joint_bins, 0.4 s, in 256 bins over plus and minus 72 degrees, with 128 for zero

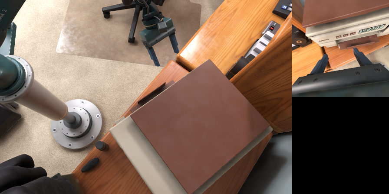R joints -22 47 89 47 26 53, 567 30 186, 35 -57 -75, -86 -52 0, 80. Camera 429 -324 845, 7 30 -95, 99 -10 4

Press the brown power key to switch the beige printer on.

done
